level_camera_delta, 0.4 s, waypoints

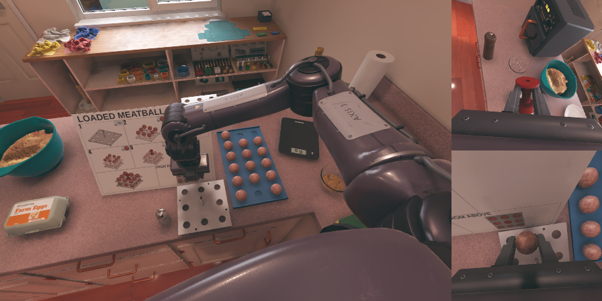R -106 601 347, -1 98 18, 99 -1 10, 39. L -631 345 115, -63 67 39, 16 -38 91, 21. Base. Head -23 53. Camera 690, 0 80 60, 100 0 0

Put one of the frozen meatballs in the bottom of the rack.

R456510482498503500496 L500500499500500500489 B500500500
